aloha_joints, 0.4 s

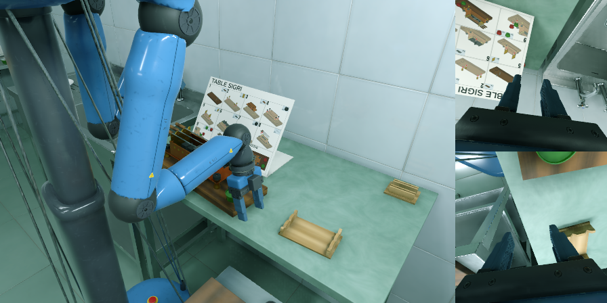R joints -5 -28 128 -16 -100 87, 265 -260 82, 2 -27 -96, 100 8 0, 63. L joints 19 -9 146 4 -102 -5, 418 316 275, 56 12 -82, -21 98 0, 36. Torso joints 830. Base. Camera -255 -751 704, 57 65 -51, 75 -66 0
[0.330, -0.154, 2.546, 0.066, -1.781, -0.081, 0.38, -0.082, -0.489, 2.240, -0.273, -1.748, 1.526, 0.67, 0.830, 0.000, 0.000, 0.000]

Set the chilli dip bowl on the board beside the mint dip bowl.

[0.329, -0.155, 2.547, 0.065, -1.780, -0.081, 0.38, -0.080, -0.489, 2.240, -0.273, -1.747, 1.525, 0.67, 0.830, 0.025, 0.009, -0.199]
